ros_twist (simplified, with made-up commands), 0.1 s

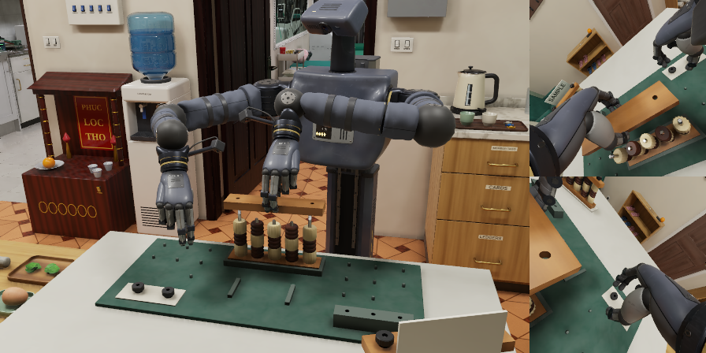R 667 -156 133, 0 0 -100, 82 57 0, 42, tips 15 18 125, 24 75 125, 7 75 126, -10 40 66, -22 39 60. L 555 6 192, 1 0 -100, -98 -20 -1, 44, tips 15 -17 124, 23 -76 125, 6 -76 125, -10 -42 56, -22 -41 51. Base. Camera 1492 432 630, -85 -40 -35, -43 90 -2

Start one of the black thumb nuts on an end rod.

right_twist: {linear: {x: 0.000, y: 0.000, z: 0.000}, angular: {x: 0.00, y: 0.00, z: 0.00}}
right_gripper: {position: 0.042}
right_thumb: {thumb_x: 0.000, thumb_y: 0.000, thumb_z: 0.000}
right_index: {index_x: 0.000, index_y: 0.000, index_z: 0.000}
right_middle: {middle_x: 0.000, middle_y: 0.000, middle_z: 0.000}
right_ring: {ring_x: 0.000, ring_y: 0.000, ring_z: 0.000}
right_little: {little_x: 0.000, little_y: 0.000, little_z: 0.000}
left_twist: {linear: {x: -0.101, y: -0.049, z: -0.008}, angular: {x: 0.00, y: 0.00, z: 0.00}}
left_gripper: {position: 0.029}
left_thumb: {thumb_x: 0.000, thumb_y: 0.000, thumb_z: 0.000}
left_index: {index_x: 0.000, index_y: 0.000, index_z: 0.000}
left_middle: {middle_x: 0.000, middle_y: 0.000, middle_z: 0.000}
left_ring: {ring_x: 0.000, ring_y: 0.000, ring_z: 0.000}
left_little: {little_x: 0.000, little_y: 0.000, little_z: 0.000}
cmd_vel: {linear: {x: 0.000, y: 0.000}, angular: {z: 0.00}}
